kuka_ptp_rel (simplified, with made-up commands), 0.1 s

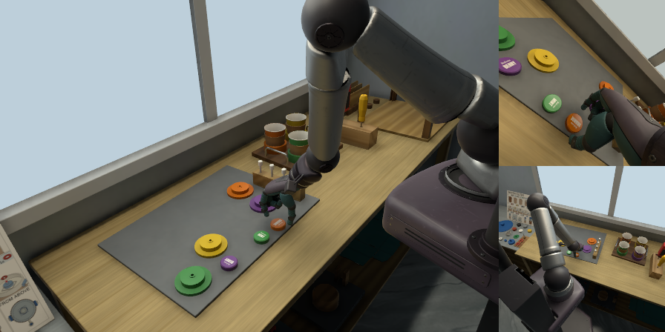R joints -58 55 -31 124 -22 -33 45, 430 206 44, 0 0 -100, 91 41 0, 37, tips 15 11 125, 15 83 126, 6 43 74, -10 40 66, -21 39 59. Torso joints 731. Base. Camera -215 655 645, 76 -43 -49, -52 -85 -5

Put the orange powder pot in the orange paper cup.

PTP_REL {A1 0.03, A2 0.90, A3 0.18, A4 -0.25, A5 0.59, A6 -0.55, A7 -0.17}
GRIP(33.0)
SET_index({index_x 0.0, index_y -2.2, index_z 0.0})
